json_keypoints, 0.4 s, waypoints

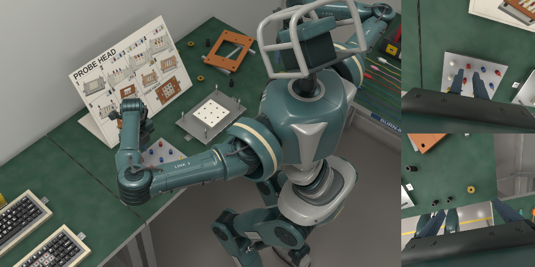R 301 -340 140, 1 1 -100, 0 -100 -1, 110. L 411 317 80, -1 0 -100, 1 -100 0, 22. Base. Camera -385 871 1357, 43 -45 -78, -74 -68 -1
{"right": {"points": [300.4, -340.5, 260.1, 301.3, -274.9, 140.5, 301.0, -404.9, 139.8]}, "left": {"points": [411.9, 316.8, 199.6, 411.4, 295.7, 79.6, 411.0, 337.8, 79.6]}, "base": [0.0, 0.0, 0.000]}

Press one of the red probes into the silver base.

{"right": {"points": [300.6, -340.8, 260.2, 301.4, -275.2, 140.5, 301.2, -405.2, 139.8]}, "left": {"points": [412.2, 316.2, 164.9, 411.6, 295.1, 44.9, 411.2, 337.2, 44.9]}, "base": [-0.2, 0.1, 0.000]}
